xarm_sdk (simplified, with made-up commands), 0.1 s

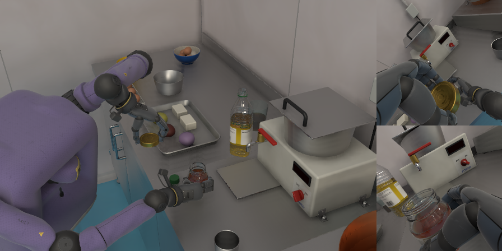R 596 222 47, -17 92 -36, 98 19 1, 63, tips 16 -2 106, 26 76 107, 7 76 107. L 499 92 287, -1 0 -100, -79 -61 1, 51, tips 17 -6 106, 26 -72 106, 7 -72 106. Camera 1016 -771 978, -35 76 -55, 92 39 -4
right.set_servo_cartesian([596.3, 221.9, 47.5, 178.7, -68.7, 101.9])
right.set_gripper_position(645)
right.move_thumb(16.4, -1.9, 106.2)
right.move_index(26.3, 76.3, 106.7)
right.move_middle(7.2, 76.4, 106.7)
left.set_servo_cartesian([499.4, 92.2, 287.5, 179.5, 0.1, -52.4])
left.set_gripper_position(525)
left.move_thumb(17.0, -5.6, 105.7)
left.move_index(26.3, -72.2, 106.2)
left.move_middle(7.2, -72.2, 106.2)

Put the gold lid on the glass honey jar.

right.set_servo_cartesian([586.0, 212.1, 60.8, 178.7, -68.9, 102.1])
right.set_gripper_position(491)
right.move_thumb(18.5, 30.2, 105.1)
right.move_index(26.3, 53.4, 101.7)
right.move_middle(7.2, 63.5, 105.7)
left.set_servo_cartesian([498.8, 92.0, 287.8, 179.5, 0.2, -52.3])
left.set_gripper_position(371)
left.move_thumb(18.8, -38.9, 99.6)
left.move_index(26.3, -49.5, 100.2)
left.move_middle(7.2, -59.3, 104.2)
